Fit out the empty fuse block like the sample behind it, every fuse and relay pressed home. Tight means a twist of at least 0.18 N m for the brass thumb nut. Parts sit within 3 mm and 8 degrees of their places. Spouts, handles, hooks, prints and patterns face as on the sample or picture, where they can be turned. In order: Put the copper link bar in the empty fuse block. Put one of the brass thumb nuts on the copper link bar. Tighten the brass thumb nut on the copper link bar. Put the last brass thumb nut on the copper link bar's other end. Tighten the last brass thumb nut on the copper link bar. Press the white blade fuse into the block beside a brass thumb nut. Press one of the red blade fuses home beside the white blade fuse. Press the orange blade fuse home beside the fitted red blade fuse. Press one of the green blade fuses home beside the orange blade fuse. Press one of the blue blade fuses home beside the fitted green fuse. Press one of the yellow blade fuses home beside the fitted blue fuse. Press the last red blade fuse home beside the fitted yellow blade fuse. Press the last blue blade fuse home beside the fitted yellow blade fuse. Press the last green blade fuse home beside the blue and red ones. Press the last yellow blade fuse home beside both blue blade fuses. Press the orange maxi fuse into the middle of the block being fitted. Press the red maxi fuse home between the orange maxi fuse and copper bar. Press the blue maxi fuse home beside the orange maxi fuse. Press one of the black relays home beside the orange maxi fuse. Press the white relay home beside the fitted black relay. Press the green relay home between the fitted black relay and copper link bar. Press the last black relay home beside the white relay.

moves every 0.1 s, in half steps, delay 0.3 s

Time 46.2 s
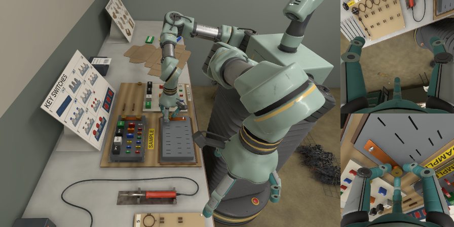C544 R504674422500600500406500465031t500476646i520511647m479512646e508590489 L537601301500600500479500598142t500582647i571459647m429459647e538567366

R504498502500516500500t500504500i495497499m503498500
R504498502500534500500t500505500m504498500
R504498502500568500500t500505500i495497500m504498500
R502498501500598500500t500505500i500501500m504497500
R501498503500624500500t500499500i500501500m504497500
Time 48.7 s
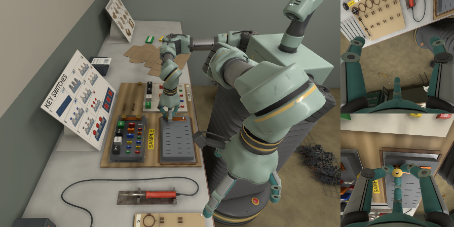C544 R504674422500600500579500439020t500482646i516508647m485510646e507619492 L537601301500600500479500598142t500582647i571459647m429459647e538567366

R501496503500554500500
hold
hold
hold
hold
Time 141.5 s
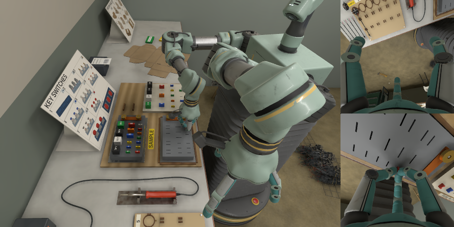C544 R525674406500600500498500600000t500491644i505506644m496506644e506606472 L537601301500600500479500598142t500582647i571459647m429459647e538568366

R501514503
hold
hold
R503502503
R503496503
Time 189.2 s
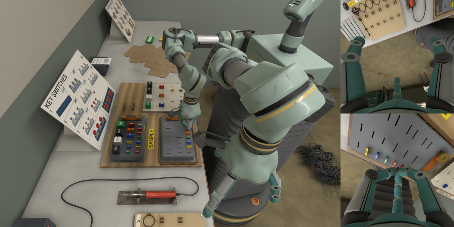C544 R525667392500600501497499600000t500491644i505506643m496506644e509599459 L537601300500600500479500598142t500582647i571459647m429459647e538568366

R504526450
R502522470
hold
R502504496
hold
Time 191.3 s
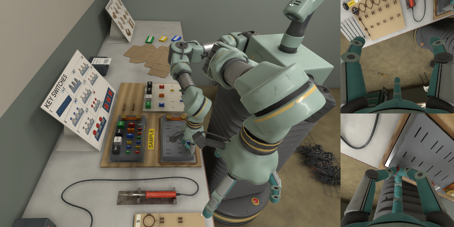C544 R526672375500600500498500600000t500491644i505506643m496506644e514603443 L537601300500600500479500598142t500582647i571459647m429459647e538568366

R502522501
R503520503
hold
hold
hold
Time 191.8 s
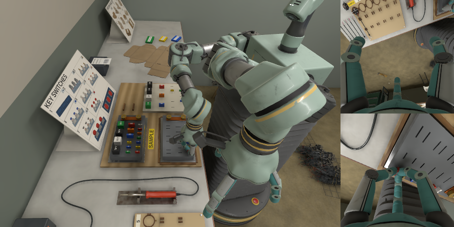C544 R526675375500600500498500600000t500492644i505506643m496506644e514605443 L537601301500600500479500598142t500582647i571459647m429459647e538568366

hold
hold
R501522503
R501530503
R500530504
R500522504m537475455
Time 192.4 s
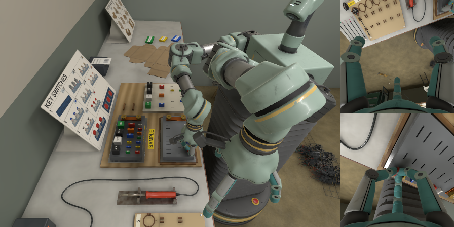C544 R526675375500600499498501600000t500492644i505506643m496506644e514606443 L537601301500600500479500598142t500582647i571459647m429459647e538568366

R500510504
R500496504
R500494504
hold
hold
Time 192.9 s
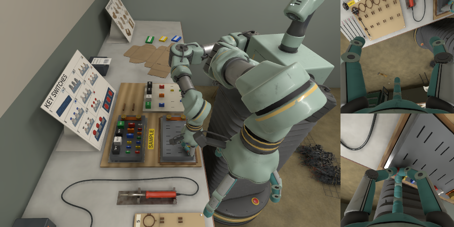C544 R526676375500600500498500600000t500492644i505506643m496506644e514606443 L537602300500600500479500598142t500582647i571459647m429459647e538568366

hold
R503496503t500533473
hold
Rt500519488i478486482m523485481
R503498503t500499500i499500500m501500500
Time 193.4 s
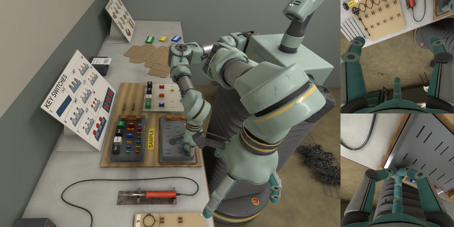C544 R526676375500600500498500600000t500491644i505506643m496506644e514606443 L537601300500600500479500598142t500582647i571459647m429459647e538568366

R503490503t500499500i501501500m499501500
R501474503t500498500i502501500m498501500
R501460509t500498499i502501499m498501499
R501454524t500493500i507503500m492504500e491480520
R500462552t500492501i508503501m490504501
R498478582t500493502i509503503m491503502
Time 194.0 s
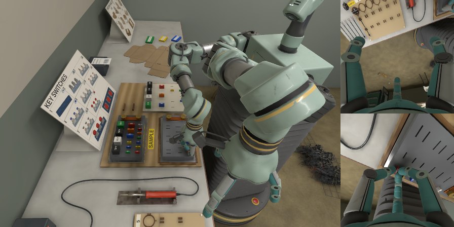C544 R526672375500600500498500600006t500488644i508507644m493507645e514603444 L537601300500600500479500598142t500582647i571459647m429459647e538568366

R494488611500502500500i506502502m494501501
R493496634t500498501
R494496647500504500500i502501501m498500501
R495498654
R495498656t500499500
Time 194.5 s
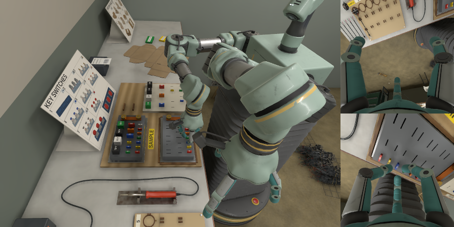C544 R525668395500600500498500600026t500479646i518511646m482511646e509600460 L537601301500600500479500598142t500582647i571459647m429459647e538567366

R495498656503502499500
R494498654503504499500
R495498654
R495500650
R496502642500502500500
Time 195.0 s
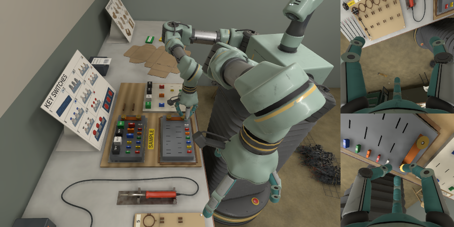C544 R523668425500600500501500600027t500478646i519511647m481511647e507599493 L537601301500600500479500598142t500582647i571459647m429459647e538567366

R497512625
R498526603500502500500
R498534577502502501500
R499536554
R499528532
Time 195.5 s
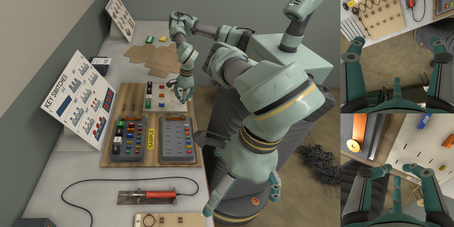C544 R522670454500600499502501600028t500478646i519511647m481511647e516600523 L537601301500600500479500598142t500582647i571459647m429459647e538567366

hold
hold
R502500501
hold
hold
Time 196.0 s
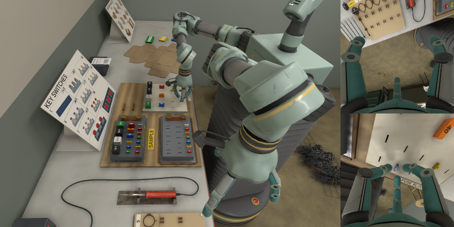C544 R522676462500600500503500600028t500478646i519511647m481511647e520603530 L537601301500600500479500598142t500582647i571459647m429459647e538568366

hold
hold
R503498497
R502498494
hold
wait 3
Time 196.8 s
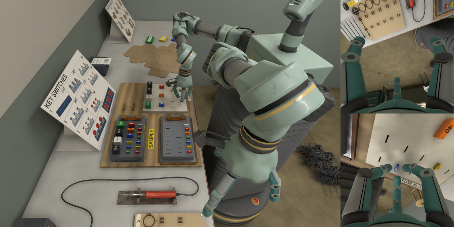C544 R522676461499600500503500600028t500478646i519511647m481511647e520603530 L537601301500600500479500598142t500582647i571459647m429459647e538568366

R502506501t500504501i495497500m505497500
R502514501
R502518501t500505500i495496500m505497500
R503514499t500506499i495496499m505497499
R503508499t500506500i495497500m505497500
Rt500505500i495497500m505497500
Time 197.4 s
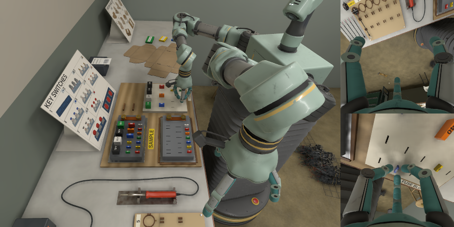C544 R522678461500600500503500600017t500483647i514508647m486508647e520604530 L537601301500600500479500598142t500582647i571459647m429459647e538568366

Rt500505500i495497500m505497500
Rt500502499i498499499m502499499
Rt500516491i480488486m520488486
Rt500530478i466479466m534479466
R503490499t500537468i461475452m539475452
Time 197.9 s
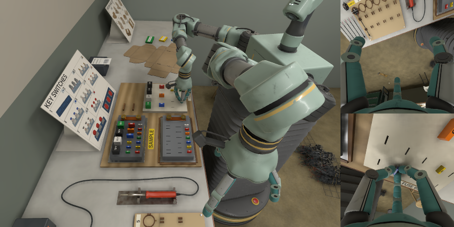C544 R522679461499600500503500600007t500488647i509506647m491506647e520605529 L537601301500600500479500598142t500582647i571459647m429459647e538568366

R503476499t500536470i462476453
R503458493500506500500
R503440484500518500500m537476454
R500438465500538500500
R498446443500560500500
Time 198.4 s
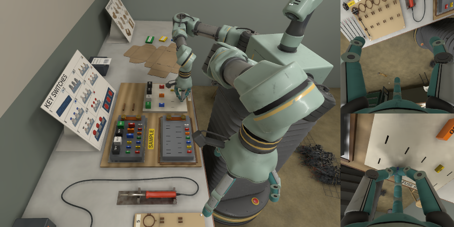C544 R522675461500600500505500600000t500491645i505505644m496505644e520603529 L537601301500600500479500598142t500582647i571459647m429459647e538568366

R497464420500584500500
R496480403500602500500
R495492394500614500500
R497496390498620499500
R497498390498622499500
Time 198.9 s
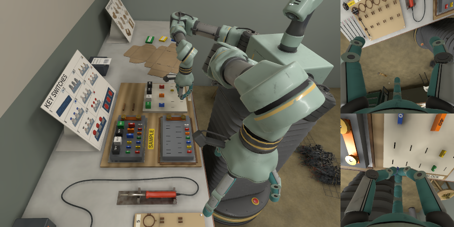C544 R521667448499600500548500588000t500491645i505505644m496506644e513601517 L537601301500600500479500598142t500582647i571459647m429459647e538568366

R497498390497622501500
R495498389499622502500
R496498387500622500500
R496498387500624500500
R495498389499624502500
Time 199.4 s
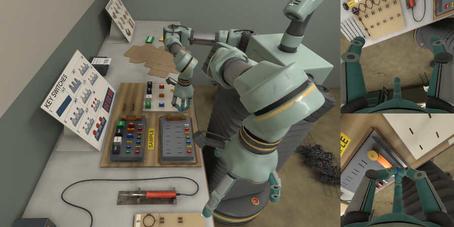C544 R519666425500600500598500518000t500491645i505505644m496506644e507609493 L537601301500600500479500598142t500582647i571459647m429459647e538568366

R494498391499622502500
R494498391499622502500
R497498394497618501500
R496498401497612501500
R497504414497598501500
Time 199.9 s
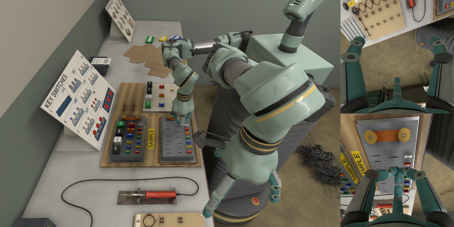C544 R517667398500600501568501427000t500491645i505505644m496506644e507616469 L537601301500600500479500598142t500582647i571459647m429459647e538568366

R496512427499582502500e524518428
R498520447500564500500e521520446
R500526465500544500500
R500522480499526502500
R501512492497512501500
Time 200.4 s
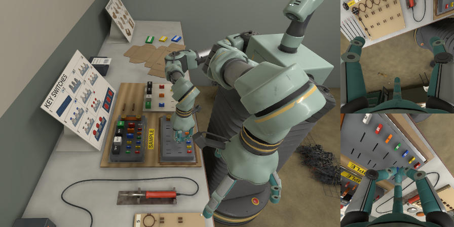C544 R516669382500600501514501401000t500491645i505505644m496506644e512620451 L537602300500600500479500598142t500582647i571459647m429459647e538568366

hold
hold
R501498503500500500500
hold
hold
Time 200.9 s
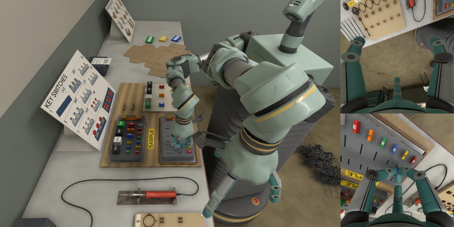C544 R516672379500600500502500400000t500491645i505505644m496506644e514623449 L537601301500600500479500598142t500582647i571459647m429459647e538568366

hold
hold
hold
hold
hold
R500496504
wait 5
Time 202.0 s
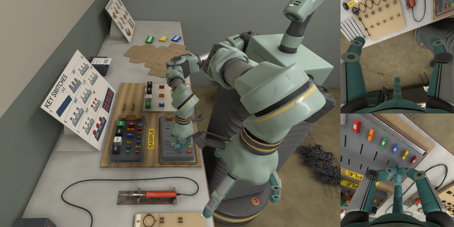C544 R516672379500600500503500400000t500491645i505505644m496506644e514623449 L537601300500600500479500598142t500582647i571459647m429459647e538568366

hold
R504502502
R506506502
R506508502
R504510502
R501518503
R501524503
R503520503t500534472
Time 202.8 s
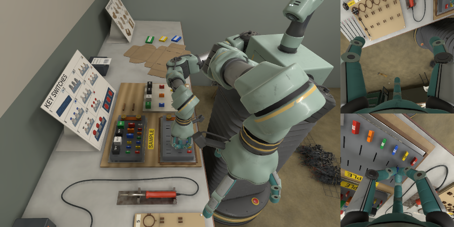C544 R517673379500600500503500400000t500491645i505505644m496506644e514624449 L537601300500600500479500598142t500582647i571459647m429459647e538568366

R503518503
hold
Rt500534472
hold
hold
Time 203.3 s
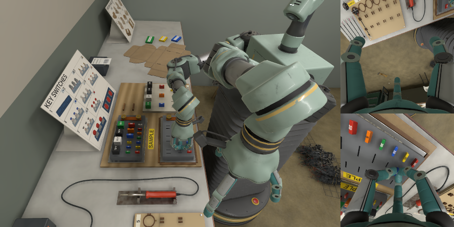C544 R517675379500600500503500400000t500491644i505505644m496506644e514625449 L537601301500600500479500598142t500582647i571459647m429459647e538568366

R501524503
R501532503
R501532503
hold
R501510503
R502496501
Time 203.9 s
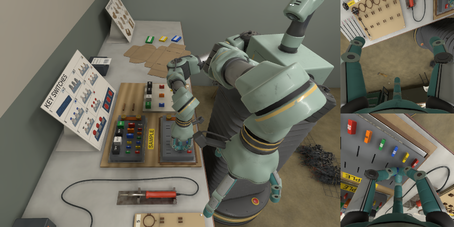C544 R517676379500600500502500400000t500492644i505505644m496506644e514626449 L537601301500600500479500598142t500582647i571459647m429459647e538568366

R502494501
hold
hold
R503496503
hold
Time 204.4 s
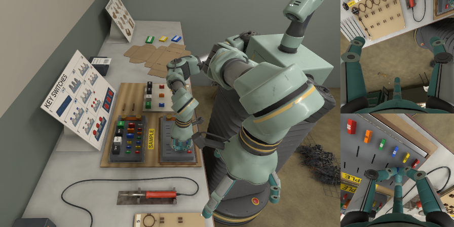C544 R516676379500600500502500400000t500491644i505505644m496506644e514626449 L537602300500600500479500598142t500582647i571459647m429459647e538568366

R503496503
Rt500519488i477485481m523485481
R503498503t500499500i499500500m501500500
R503490503t500499500i501501500m499501500
R503474503t500498500i502501500m498501500
R502460512t500498499i502501499m498501499
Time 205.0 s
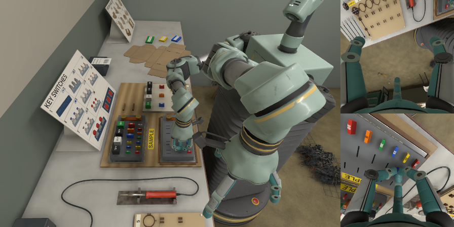C544 R517675379500600500503500400001t500490645i506506645m495506645e514626449 L537601300500600500479500598142t500582647i571459647m429459647e538568366

R502454525t500492500i508503500m492503500
R503462554t500492501i509504501m490503501
R506476583t500493502i509503502m490503502
R505488615t500496501
R506496639i503501501
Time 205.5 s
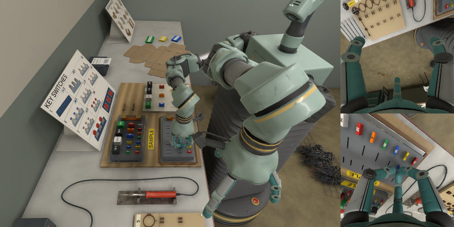C544 R517669383500600500503500400017t500482645i513509645m488510645e512621452 L537601300500600500479500598142t500582647i571459647m429459647e538568366

R509498654m498500500
R508498660i501500500
R510498661t500499501i501500500
R509498663
R510498661
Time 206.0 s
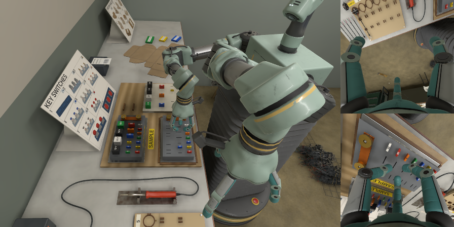C544 R518668408500600500503500400027t500479646i518511647m482511646e507623479 L537601301500600500479500598142t500582647i571459647m429459647e538568366

R508498660
R508498660
R508498660
R510500656
R509502647
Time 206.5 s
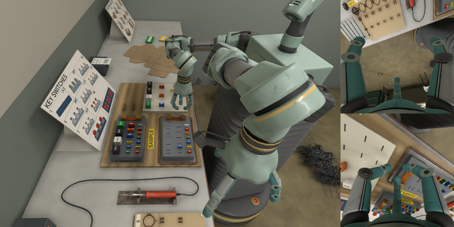C544 R519668442500600499503499400028t500478647i519511647m481511646e513623514 L537601301500600500479500598142t500582647i571459647m429459647e538568366

R508512629
R507526607
R505536580502502501500
R505536554
R504528532
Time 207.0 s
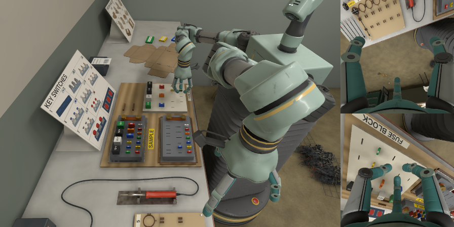C544 R521670476500600500503500400028t500478647i519511647m481511646e532621544 L537601301500600500479500598142t500582647i571459647m429459647e538568366

hold
hold
hold
hold
hold
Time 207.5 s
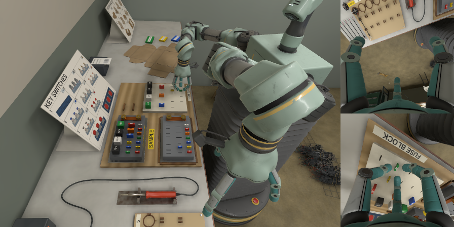C544 R521676483500600500502500400028t500478647i519511647m481511646e539622551 L537601301500600500479500598142t500582647i571459647m429459647e538568366

hold
R502498496
hold
R502498496
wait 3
R503506499500498500500t500506500i495497500m504498500
R503514499
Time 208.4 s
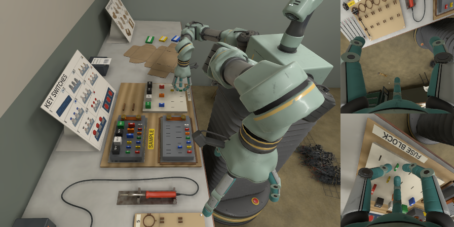C544 R521676483500600500502500400028t500478647i519511647m481511646e539622550 L537601301500600500479500598142t500582647i571459647m429459647e538568366

R503518499t500506500m504498500
R503514499t500506500i495497500m504498500
R503508499t500506500i495497500m504498500
Rt500506500i495497500m504498500
Rt500506499i495497499m504497500
Rt500501499i499499499m502499500
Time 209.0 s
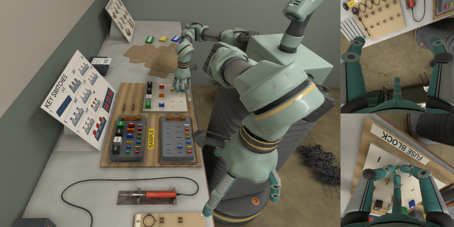C544 R521679483500600500503500400014t500486647i513508647m486508647e539623550 L537601301500600500479500598142t500582647i571459647m429459647e538568366

Rt500516491i481488487m518489488
Rt500530479i466479468m534480469
R503490499t500539467i460475452m540475452
R503478499t500538467i464476456m536477457
R502458490500492500500t500537468i463476454
